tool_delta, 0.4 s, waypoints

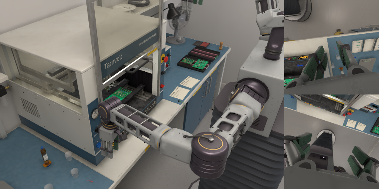R 241 376 1263, 0 100 0, 54 0 84, 112. L -142 831 770, -8 100 3, -39 -1 -92, 40. Camera 1117, 0 58 82, 100 1 0

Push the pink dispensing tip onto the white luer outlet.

R500500500500500500501 L423522627499496493500
